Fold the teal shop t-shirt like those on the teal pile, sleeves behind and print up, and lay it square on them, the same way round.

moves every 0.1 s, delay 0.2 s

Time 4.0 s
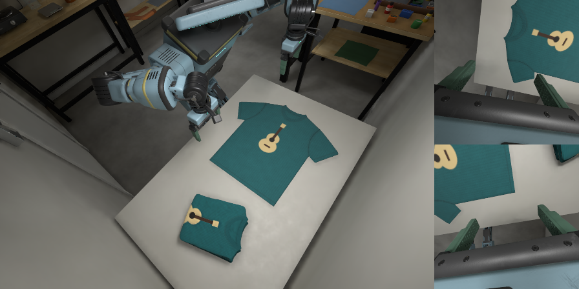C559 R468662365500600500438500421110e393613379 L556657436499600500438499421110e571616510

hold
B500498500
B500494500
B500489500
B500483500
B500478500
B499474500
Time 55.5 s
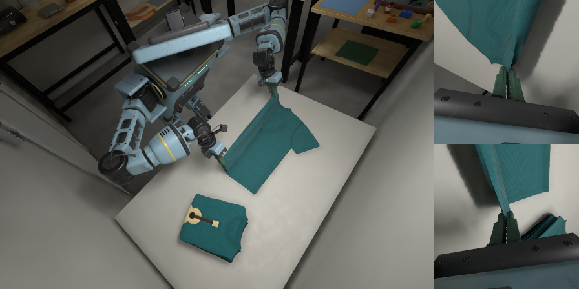C559 R476703347528593477573464442004e394648322 L545703434529593477427537558005e555643518

R486516510502500503500 L487515510503500503500
R487514510502500503500 L488514510502500503500
R488514510503500503500 L488514510502500503500
R489514509503500503500 L488514509502500503500
R489513508502500503500 L489513508502500503500
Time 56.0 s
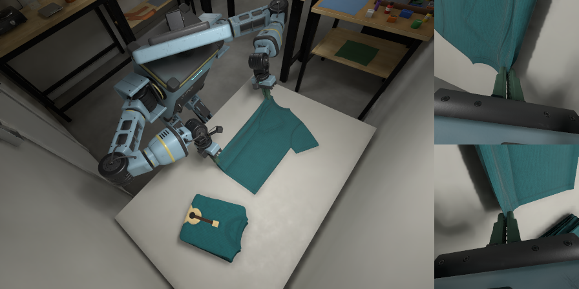C559 R469711353524595481575470441004e392651322 L538711439524595482425530559005e556647519

R490512508502500503500 L490511508502500503500
R491510507 L491510508502500502500
R492509507501500502500 L492510507502500502500
R493509506502500502500 L493509506e500501500
R494508505 L494507505501501502500
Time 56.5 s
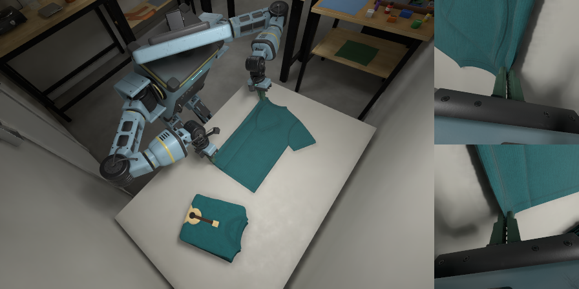C559 R464718357520597484576475440004e391654322 L532718444519597485424524560004e556650520

R496504503501500501500 L496504502
L498502501
hold
hold
hold
R498500501501500502510 L499499501502500501510
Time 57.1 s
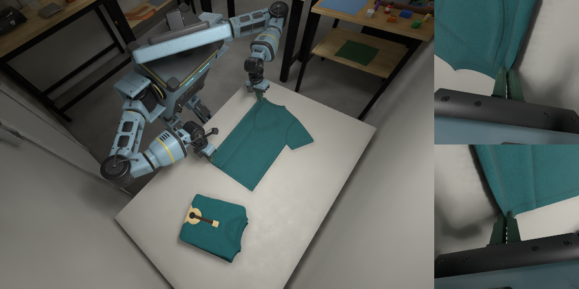C559 R462720359517597486576478439004e390655322 L530720445517597486424522561004e556651520

R497499503502500503518 L497499502503500503518
R496498503503500503500 L496498503503500504500
R496498503503500503510 L496497504502500503511
R496496503502500503500 L497496503502499502500
R497494503502500503508 L497495502502500502508
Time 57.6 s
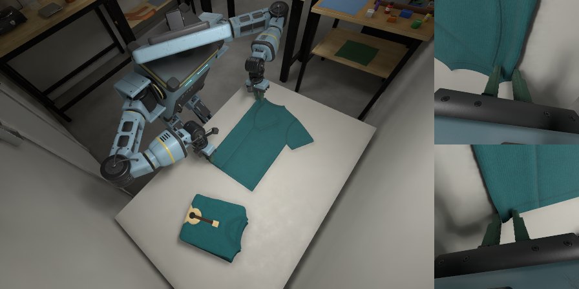C559 R460720360514598489577483439029e390655322 L529719446513599489423517561029e556651520

R498490501 L498490501502500502500
R499485500501500501505 L499485501501500502505
R501480500502500502500e500487500 L501480500501500502500
R503476498502500502505 L503476498502500502505
R508473494501500502500 L508474494502500502500
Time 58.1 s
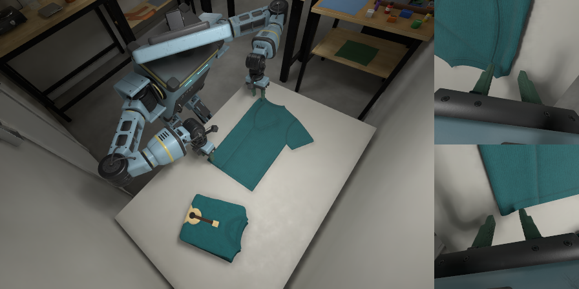C559 R459714361510599492578488438045e390653322 L528714447509599492422512562045e556648520

R512473490501500502500 L512473490502500502500
R517474487502500502500 L517474486
R519478485502500502500 L519478485501500501500
R513487490 L513487490501500501500
Le499494497
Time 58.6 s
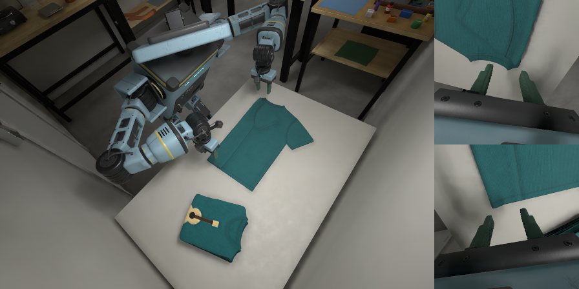C559 R465700356506600495578492438050e393646322 L534700442506600495422508562050e555642519

Re499498500
R499500500
hold
hold
hold
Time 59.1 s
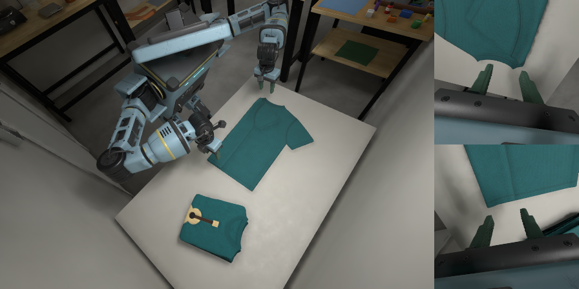C559 R467697354506600496578493438050e395644322 L536697441505600496422507562050e555639517

R504500497 L504500494
R508500493500500501497 L508500488
R511501491 L510501483500500501500
R512502491 L511501482501500501497
R513502490501500500500 L512501480
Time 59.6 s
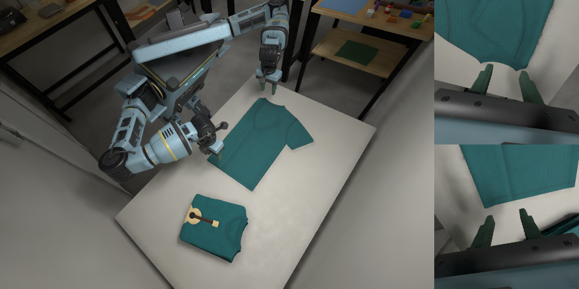C559 R470698352505600496578494438047e397644322 L538698437505600496422507562050e555639515

R514502489501500501497 L514501479
R515503488501500501500 L515501477500500501500
R516504487 L516501476501500501500
R516505487501500501500 L516502475
R517505487501500501496e514500501 L516503474501500501496
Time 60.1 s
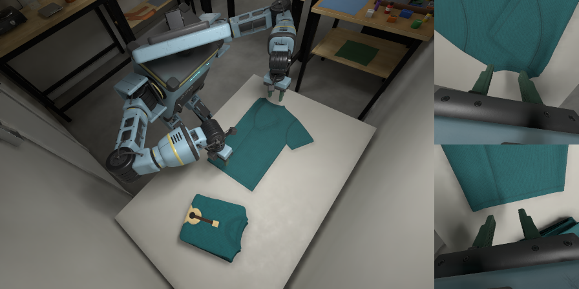C559 R477699346503600498578496438044e402645322 L546698426503600497422504562047e556640505

R517506487e515499502 L517503474
R517506486500500501500e515500501 L518503473500500501497e497502474
R516507486501500501500 L518504473e496502473
R516507486501500501497 L518504473501500500500e494502472
R516508487500500501500 L517504474501500500500
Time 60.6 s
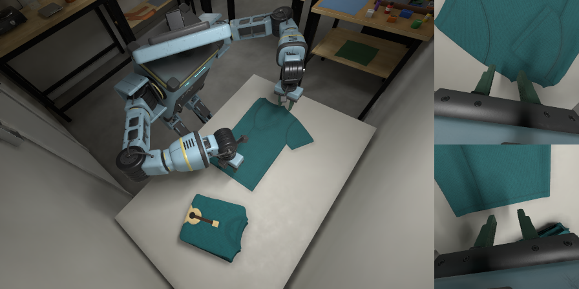C559 R487702339501600499578499438040e410646323 L555700411501600499422501562042e555642491

R516509488500500501500 L517505474
R515509488501500501500 L517507475500500500500
R514511488501500501500 L517510476
R513512488501500501500 L516513477
R512513489 L515516479
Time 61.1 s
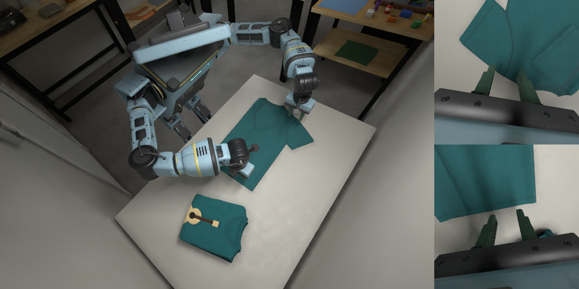C559 R495707332499600501578502438037e419648325 L564703397500600500422500562042e551645474

R511513491500500501500 L514517480
R511512491500500501500 L513517481
R510512492 L512517483
R508511493501500500500 L511515485
R506509494 L509513487
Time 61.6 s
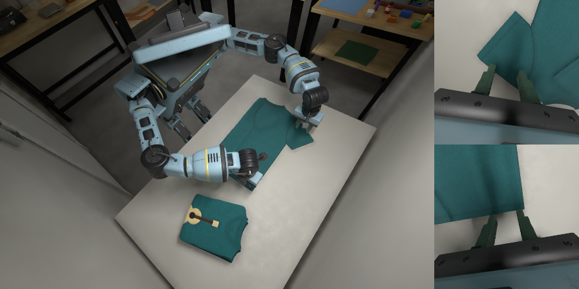C559 R502714326497600502578504438037e426652327 L572712386500600500422499562042e544652459

R505508495500500501500 L508511489
R504505497 L505507494
L502503498
hold
hold
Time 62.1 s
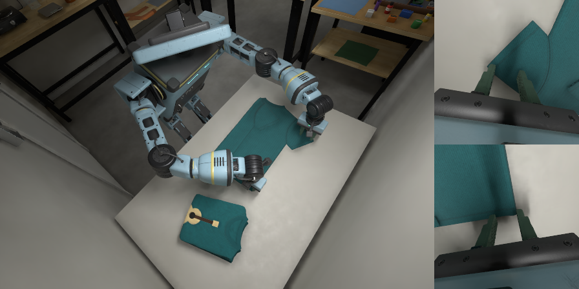C559 R505718324496600503578505438037e431655329 L576718381500600500422500562042e533658445

R500503500e499498500 L501502500
R500506499e501499501 L501505500
R501507500 L501508500e492504491
R501508499 L501508500e492506491
R500512500 L501510500e489509491
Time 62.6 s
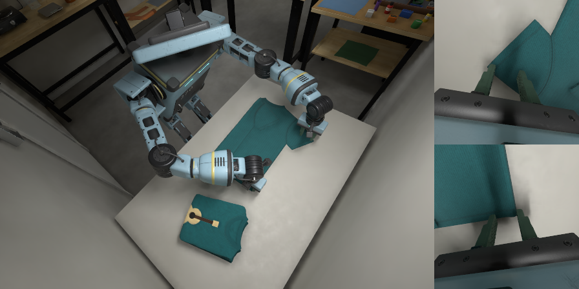C559 R505719324496600503578505438037e431655329 L576719381500600500422500562042e532659444

R501509499 L501509501e488508489
R500508500 L500509501e491506493
R500506499 L501506501e498504499
L500503501500500500497
hold
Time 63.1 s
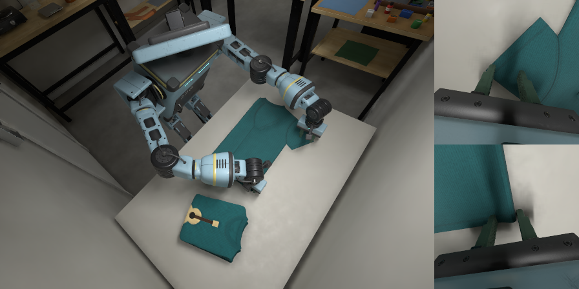C559 R505724324496600503578505438037e432658330 L577724381500600500422500562042e526663439

hold
hold
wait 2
R499504500500500500495 L500502500500500500497e508500505
R499504501500500500490 L500502500500500500492e515497511
R498504501 L499502500e515497513
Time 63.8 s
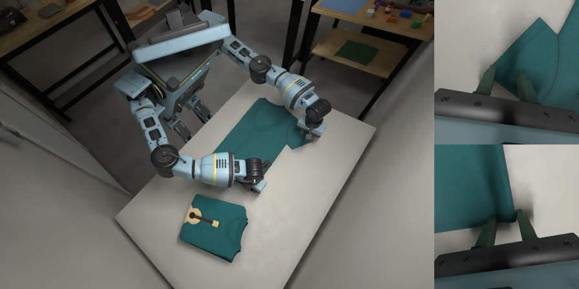C559 R505724324496600503578505438037e432658330 L577724381500600500422500562039e526663439

R498504501500500500496 L498502502500500500494e515497511
R498504501 L498502502e512497510
R498504501500500500495 L498502502500500500495e510498507
R497504502 L498502502e508499507
R498504501500500500496 L498502501500500501495e506499506
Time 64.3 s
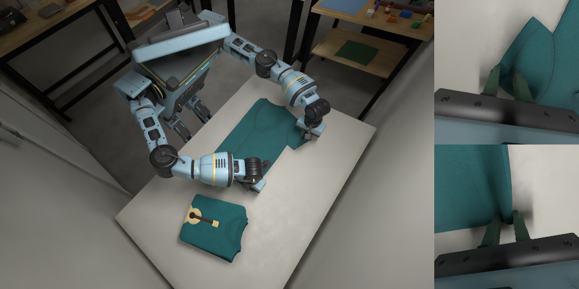C559 R505724324496600503578505438018e431657329 L576724382500600500422500562020e533661446

R498504501 L498502501
R498504501500500500496 L498502501500500500495
R497505501 L498503502
R497505501500500500497 L498503502501500500497
R497505502 L498502502
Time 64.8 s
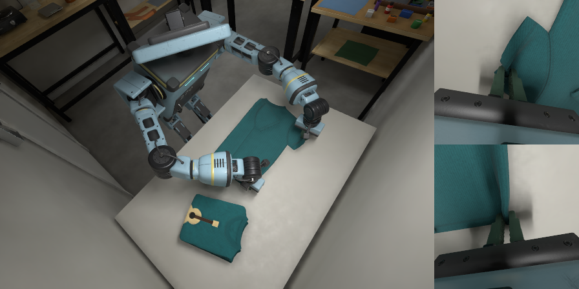C559 R504724325496600503578505438011e430657329 L575724383500600500422501562010e537660449

R498505501 L498503501500500500495
R498505501 L499503502
R497505502 L499503502
L499503501
hold
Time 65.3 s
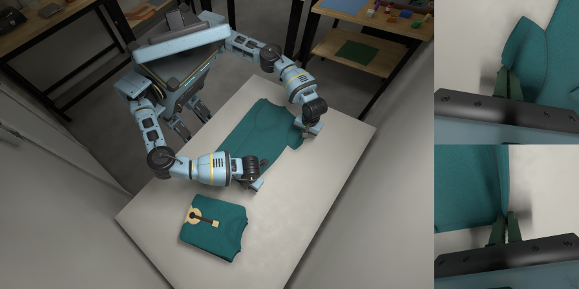C559 R503724326497600503578504438007e429657328 L574724383500600500422501562003e539659452

hold
R499504500 L500502500
R498501500 L499498500
R498498500500500500500 L498493501500500500500
R499496501499500499500 L498489502499500499500
R500495501498500498495 L498488502498500498500
R499494501498500498500 L498487502
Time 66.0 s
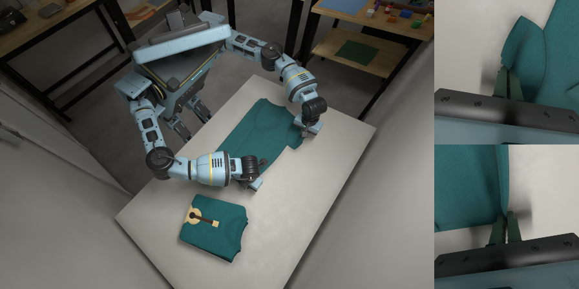C559 R502723326497600502579504438006e428657328 L573722384501600500422501562003e540658453

R499495501499500498500 L497488502499500499500
R499495501499500497500 L496487503498500498500
R498495501498500497500 L495487504498499498500
R498494501498500498500 L494486506498499498500
R498494502498500498500 L493486506498500498500
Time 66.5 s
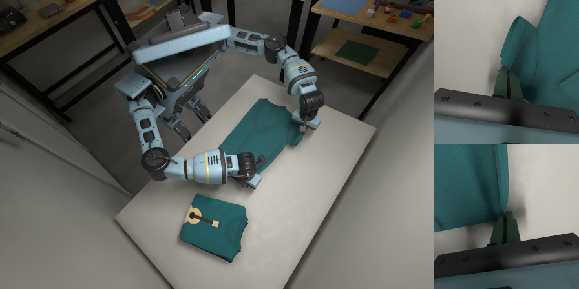C559 R502720326501600499579498438003e425656327 L572715385504600496422506562003e545653459

R498494502498500497500 L492486506498500498500
R498494502498500497500e493493498 L491486506499500498500
R497494502498500497500 L491486507499500498500
R497494503497500497500 L490487508498500498500e505486515
R496495503497500497500 L489488510498500498500
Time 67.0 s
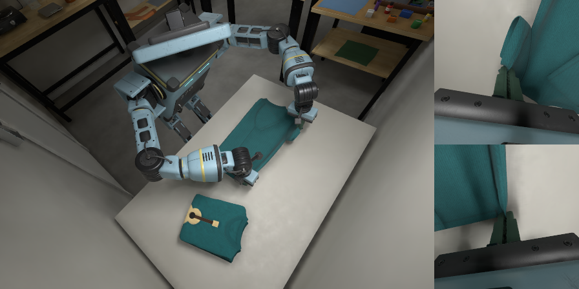C559 R501717327506600495578492438003e421653325 L567707389509599493422511562003e549647467

R496494503498500497500 L487488510498500497500
R496495503498500497500 L486489510498500497500
R496495503497500497500 L486490511497500498500
R495496504497500496500 L485492512497500498500
R495497504497500496500 L485492512498500497500
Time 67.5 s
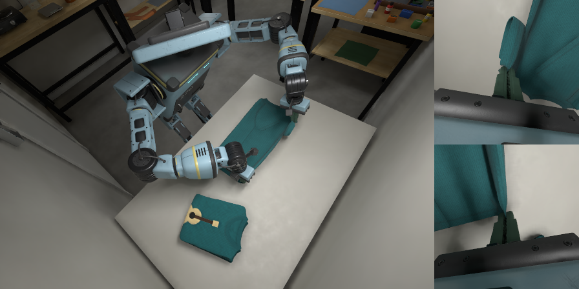C559 R498714329512599491578485439003e416651324 L561701394514598489423518561003e551640476

R495497503497500497500 L484494512498500497500e502491514
R496498504498500497500 L484496512498500498500e501490513
R496499504498500496500 L484498513498500498500
R495499504497500496500 L484500513498500497500
R495499504497500497500 L484501512498500497500
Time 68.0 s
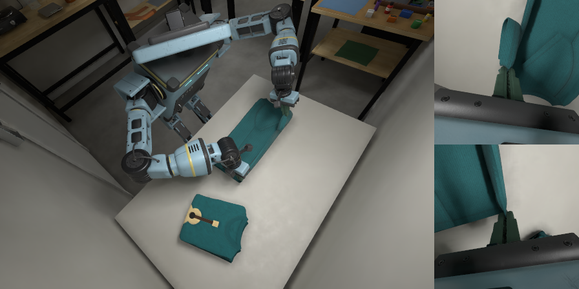C559 R496713331518597486576477440003e411651323 L552697401519597485424524560003e553636484

R495501504497500497500 L485503512498500497500
R495502503497500497500 L485505512498500497500
R495502503497500497500 L485506512498500498500
R496502503498500496500 L487507511498500498500
R496503504498500496500 L487508510497500497500
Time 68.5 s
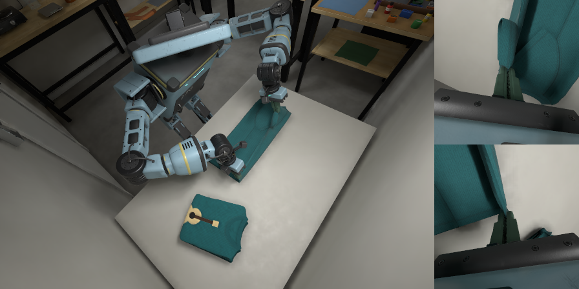C559 R493713333524595480575469441003e407651322 L543699408525595481425531559003e554635490

R496504503497500497500 L488509509497500497500
R497504502497500497500 L489510508498500498500e500500501
R497504502498500497500 L490511508499500498500
R497504503498500497500 L491511507498500498500
R498504502498500497500 L492512507498500498500
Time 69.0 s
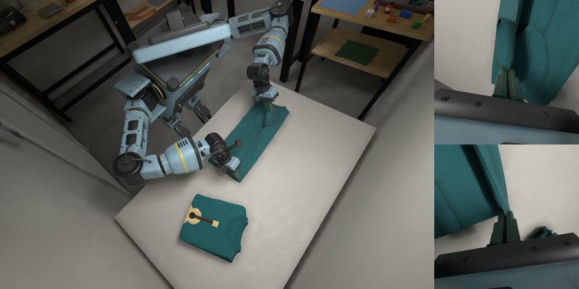C559 R491714335531592476572461443003e403653322 L537704413529593477427537557003e554636493

R498503502498500497500 L493511506498500498500
R498504501498500498500 L494511505498500497500
R498504501498500498500 L495511504
R499504501498500498500 L495511503499500498500
R499504501498500498500 L495510503498501498500
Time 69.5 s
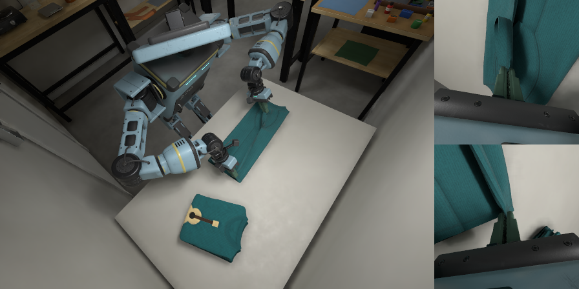C559 R490716336535590473570456445003e401654322 L533710416533591474429542556003e555638493

R499504501498500498500 L497509502
R499503501498500498500e499499500 L498509502499500499500
R499503500499500498500 L498509502499500498500
R500502500499500498500 L498507501
L499504500
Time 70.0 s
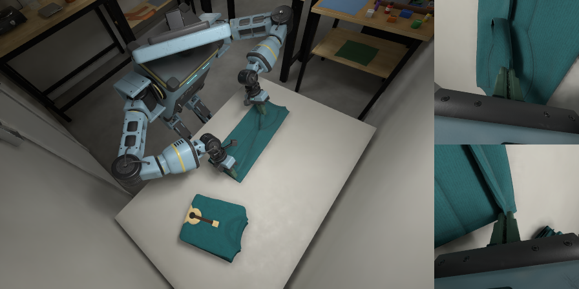C559 R489718336538587470569451446003e400655322 L531715417536589472430546555003e556642492

hold
hold
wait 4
R499500501500500500510 L499500502499500500510
R497499502500500500519 L497500503499500500519
R495498503500500501500 L494500505501500500500
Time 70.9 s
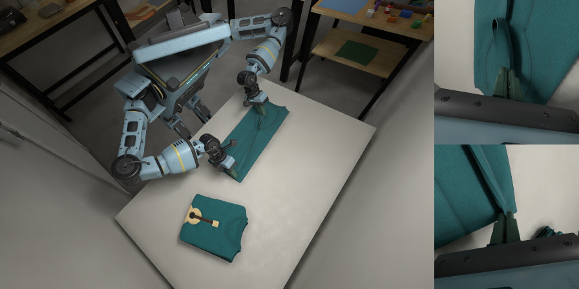C559 R489719337539587469568450446003e399656322 L531717417536589471431546555003e556643491

R495498504501500502509e499500500 L492499506502500501509e499495498
R494497505502500502500e498497500 L490499507503500503500e499494499
R493497506503500503500 L489499509504500505500
R493496506504500504500 L487498511504500506500
R493494506504500505500 L486497511504499506500
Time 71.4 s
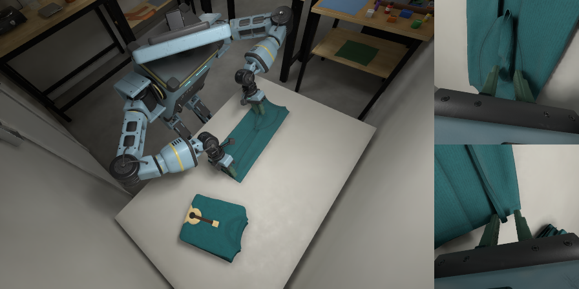C559 R486718339537588471569453445028e398655321 L527717421534590474429543557028e555642491

R494491505505500506500 L487496510505500506500
R494489505506500507503 L488493510506500506503
R494485505506500508500 L490488508506500507500
R495480504507500509500 L493483506506500507500
R496477504507500509500 L496477503505500507500
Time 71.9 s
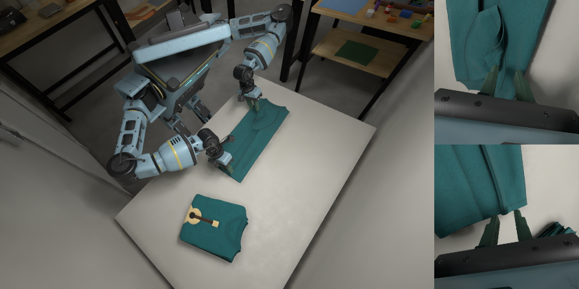C559 R482713342526594479574466442031e398652322 L520714426523596482425529560031e555640492

R496475504507500509500 L498474501506500507500
R496474503507500508500 L500472501505500507500e496486505
R497476503506500507500e506486502 L500474500504500506500e497486506
R498486502503500504500 L500484500503500503500
R499496501501500502500 L500495500
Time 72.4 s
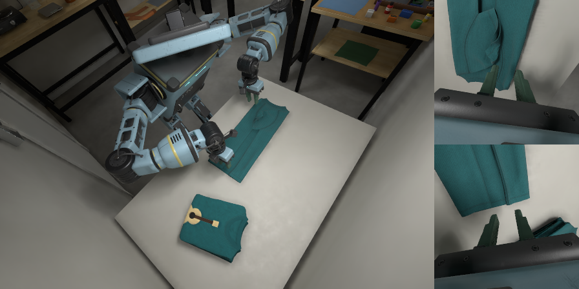C559 R480700344511599492578486439031e401646322 L518700428510599492422513562031e554634496

hold
hold
hold
hold
R500500501500502500500 L507504494500500500494
R500500502500504499500 L513507488501500501488
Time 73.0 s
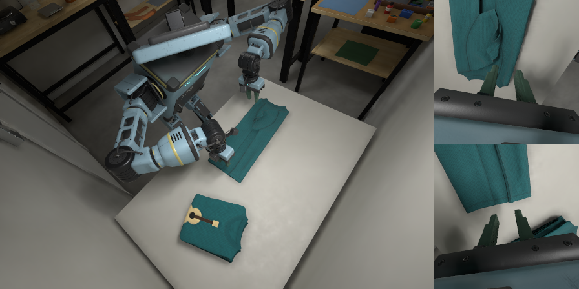C559 R480698344508599494578490438031e402643323 L518698428508599494422510562031e554632496

R501500503500505499500 L515509485
R500500504501506499500 L514509486501500501495
R500500505501506500500 L514510487501500501500
R500500505501506500500 L513511488501500501495
R500500505501506499500 L512511489501500501500
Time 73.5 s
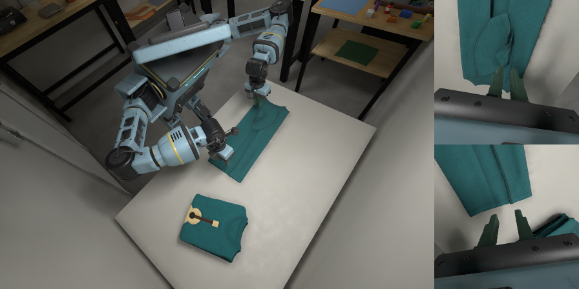C559 R480698346509599494572489432031e402643323 L524702421506600496422508562014e554635493

R500500505501507499500 L512511489500500501500
R500500505501508499500 L513513488500500501500e500506493
R500500506501508499500 L513514488
R500500506501508499500 L513515488
R500500507501508499500 L512515489
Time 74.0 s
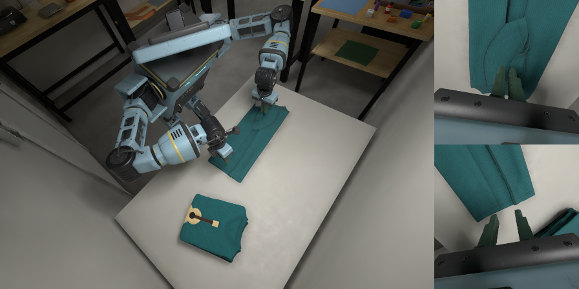C559 R480698349509599494563490423031e403643323 L531708415504600497422505562008e555640489

R500500507501509499500 L510515492
R500500507501509499500 L506514495
R500500507501509499500 L502513498
R500500507501510499500e502495501 L498512501499500499500
R500500507501510499500 L496510503
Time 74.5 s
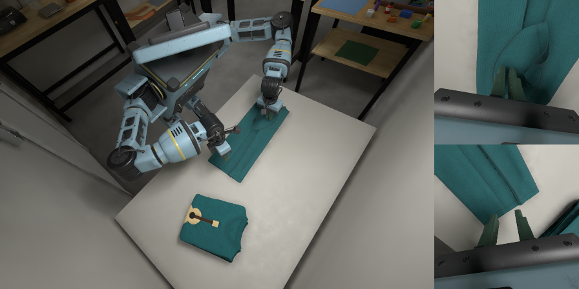C559 R480698352510599494549490413031e404643323 L537716410504600497422505562008e555644485

R500500508501510499503 L495507504499500499500
R500500508502510499500 L494504505
R500500508502510499500 L494501505499500499500
R500500508501511499500 L494500505
R500500508501511499500 L492500506499500499500e500494503
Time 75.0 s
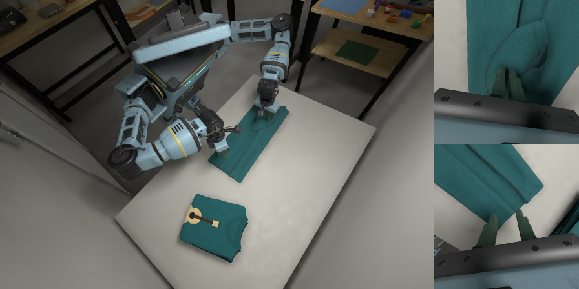C559 R480698356511599495531491405034e405642323 L534720412506600495422507562008e555647486

R500500508501511499500 L492500507e500494503
R500500508501511499500 L491499507499500499500
R500500508501510499500 L490500508
R500499507501510498500 L491499507499500499500
R500500507502511498500 L491500507
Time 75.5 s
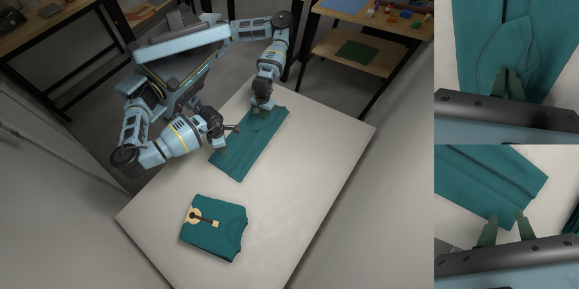C559 R480698361512599494510493401034e407642323 L530720416508600494422510562008e555645487

R500500508502511499500 L490500508499500499500
R500500508501510499500 L490500508
R500500508501510499500 L491500508500500499500
R500500508502510499500 L491500507500500499500
R500500508502510499500e503496501 L491500507499500499500
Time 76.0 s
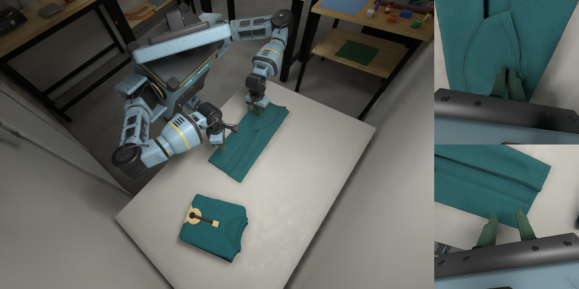C559 R479698365513599494490495401034e409641324 L524720420509599492422512562008e556645489

R500500507501510499500 L491499507
R500499507501510499503 L490497508
R500500507501510499500 L490494507
R500500507501509499500 L492493506
R500500507501509499500 L495492504
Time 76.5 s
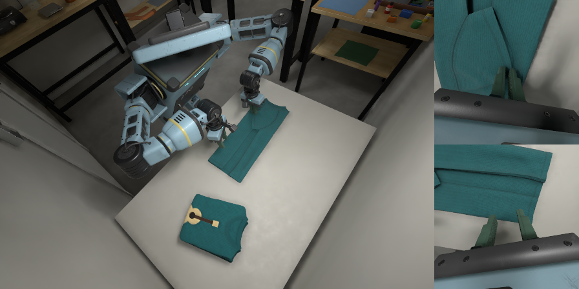C559 R479698369514599494471498404037e411640324 L519719424511599491422514561008e556644490

R500500507501509499500 L497490502e498491500
R500500506501508499500 L500488500501500501500
R499500505501507499500 L501486500502500502500
R500500505501507499500 L501485499
R500500506501507499500 L501484499501500501500
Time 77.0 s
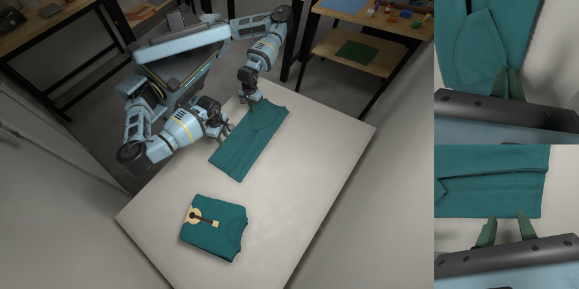C559 R479698372515599493456500410037e414640325 L517714426510599492422512562008e555641491

R500500506501507499500 L503484498502502501500
R500500505501507500500 L504484496502505502500
R500500504501506500500e504496502 L505484492502506502500
R500500504501505499500 L508484491502506501500
R500500503501505499500 L509483489502506501500
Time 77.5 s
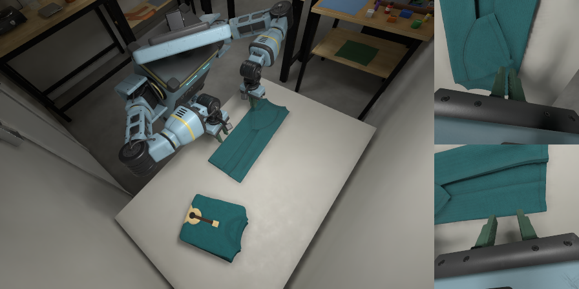C559 R479698375515599492444502417037e416639325 L519705424506600495425508566008e555637492

R500500503500505500500 L509484488502506501500
R500500502 L506490492501504501500
hold
L500500500
hold
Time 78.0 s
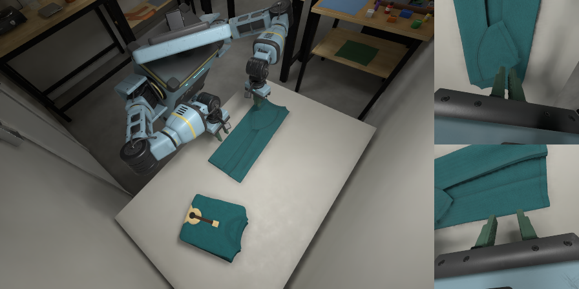C559 R479698377515598492438503422037e417638326 L522698419504600497431505573008e554634490

hold
B500496500
B500490500
B500483500
B500477500
B500472500
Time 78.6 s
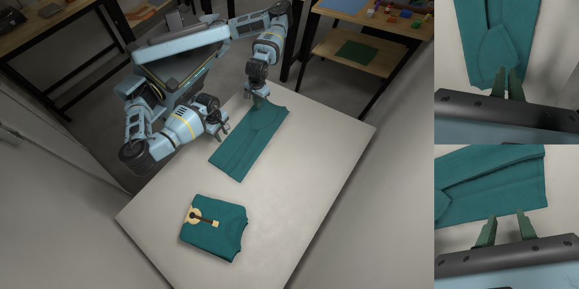C559 R478698375515598492438503421037e416638325 L521698417504600497431505572008e552634489

B500469500
B500467500
B500467500
B500468500
B500470500
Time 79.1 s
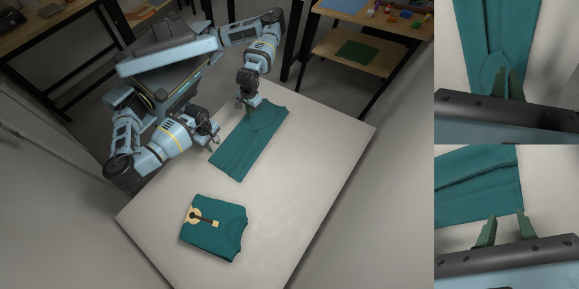C559 R467698362515598492438503421037e407638313 L511698404504600497431505572008e543634477

B500474500
B500479500
B500486500
B500493500
R501500501500500500500
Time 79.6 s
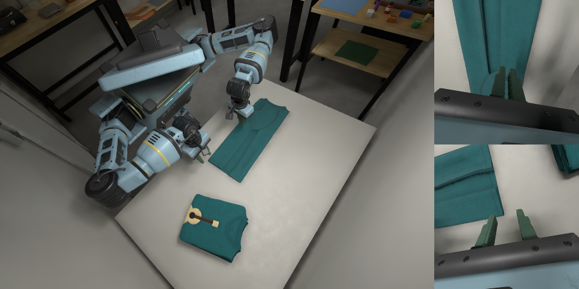C559 R458698350516598492438503421037e397638300 L501698393504600497431505572008e533634464

R501500501
hold
hold
hold
R500501501 L502500495500503500503
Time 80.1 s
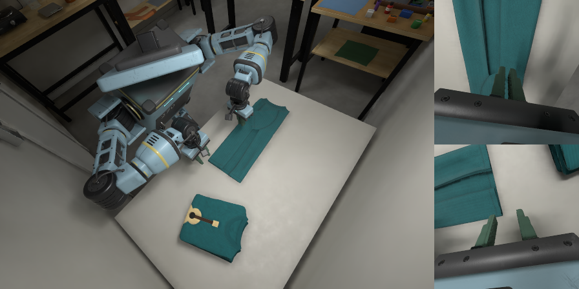C559 R458698350516598492438503421037e396638299 L501698393504600497431505572008e532634463

R501502501 L504500490501506500506
R501504501 L505500486501508500500
R501504501 L505500484501509500503
R501504502501500500500 L505501483501510500500
R501504502 L505501482501511500504
